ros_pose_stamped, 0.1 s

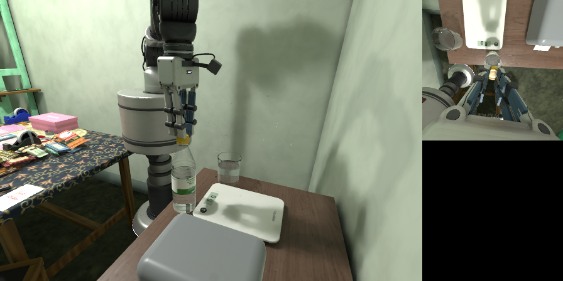R 381 -412 235, 1 0 -100, -18 -98 0, 21. Camera 629 -830 392, -35 86 -37, 92 38 3
pose: {position: {x: 0.3814, y: -0.4124, z: 0.2353}, orientation: {x: 0.996, y: -0.089, z: 0.005, w: 0.000}}
gripper: {position: 0.0206}

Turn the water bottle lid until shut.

pose: {position: {x: 0.3795, y: -0.4099, z: 0.2096}, orientation: {x: 0.996, y: -0.092, z: -0.005, w: -0.009}}
gripper: {position: 0.0198}
